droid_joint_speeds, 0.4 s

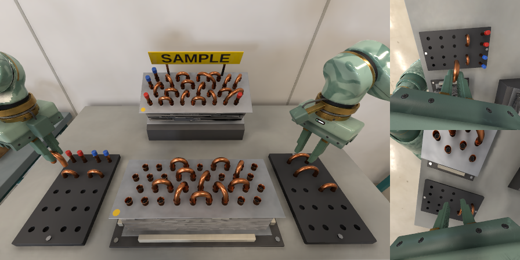R joints 106 57 -89 110 -123 116 -107, 470 -277 197, -1 0 -100, 86 51 -1, 26. L joints 119 66 -106 108 133 -109 -31, 467 351 197, 1 0 -100, 96 -29 1, 12. Torso joints 280. Base. Head 0 41. Camera 175 0 524, 76 0 -65, 0 -100 0

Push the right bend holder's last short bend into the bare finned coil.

[-0.12, 0.37, -0.02, -0.16, -0.07, -0.10, 0.16, 0.77, 0.05, -0.33, 0.12, 0.10, 0.18, -0.07, -0.07, 1.00, 0.000, 0.000, 0.000, 0.000, 0.00, 0.00]
